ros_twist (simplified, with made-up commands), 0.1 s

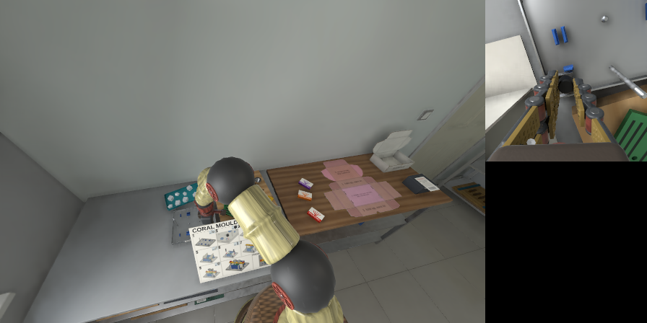R 498 312 911, 0 -1 -100, 100 -9 0, 19. Base. Camera 57 186 1834, 72 -8 -69, -10 -99 0

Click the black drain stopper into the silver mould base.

twist: {linear: {x: -0.003, y: -0.004, z: -0.029}, angular: {x: 0.01, y: -0.02, z: 0.00}}
gripper: {position: 0.009}
cmd_vel: {linear: {x: 0.000, y: 0.000}, angular: {z: 0.00}}
